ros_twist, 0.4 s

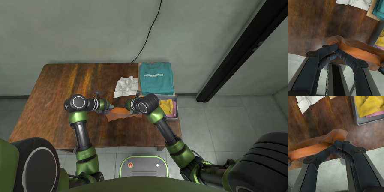R 416 59 257, 21 4 -98, -22 -97 -9, 0, tips 0 -8 145, 12 4 146, -12 4 147. L 416 219 258, 22 -4 -98, 22 -97 9, 0, tips 0 8 145, 12 -4 146, -12 -4 147. Base. Head 0 60. Camera 99 1 981, 50 0 -87, 0 -100 0

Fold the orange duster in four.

right_twist: {linear: {x: 0.058, y: -0.001, z: -0.047}, angular: {x: -0.03, y: 0.01, z: 0.03}}
right_gripper: {position: 0.000}
right_thumb: {thumb_x: 0.000, thumb_y: 0.000, thumb_z: 0.000}
right_index: {index_x: 0.000, index_y: 0.000, index_z: 0.000}
right_middle: {middle_x: 0.000, middle_y: 0.000, middle_z: 0.000}
left_twist: {linear: {x: 0.059, y: -0.001, z: -0.047}, angular: {x: 0.02, y: 0.01, z: -0.03}}
left_gripper: {position: 0.000}
left_thumb: {thumb_x: 0.000, thumb_y: 0.000, thumb_z: 0.000}
left_index: {index_x: 0.000, index_y: 0.000, index_z: 0.000}
left_middle: {middle_x: 0.000, middle_y: 0.000, middle_z: 0.000}
cmd_vel: {linear: {x: 0.000, y: 0.000}, angular: {z: 0.000}}
head: {pan: 0.00, tilt: 0.00}
